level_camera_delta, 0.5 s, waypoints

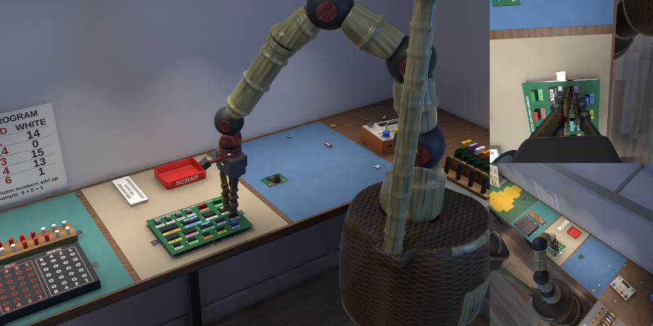R -51 932 1404, 0 100 0, 52 0 -86, 6. Base. Camera 990, -1 49 87, 100 1 0

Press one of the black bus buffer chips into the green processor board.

R501502501500500500494
